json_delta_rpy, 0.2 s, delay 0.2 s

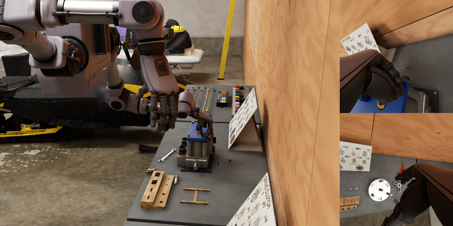R 377 -456 1452, -40 23 -89, 71 -54 -46, 96, tips 15 -12 123, 26 105 124, 5 106 125, -16 106 122, -40 102 103. L 433 496 990, 0 1 -100, -78 -62 0, 5, tips 16 -35 124, 21 -57 125, 5 -54 124, -12 -41 58, -27 -39 53. Base. Camera 559 -1317 1753, -16 93 -33, 99 16 -2

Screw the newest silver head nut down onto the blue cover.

{"left": {"position": {"x": 0.3, "y": -0.1, "z": -0.8}, "rotation": {"roll": 0.4, "pitch": -0.3, "yaw": -20.3}, "grip": 0.00, "little": {"little_x": -0.2, "little_y": -0.9, "little_z": -0.9}}}
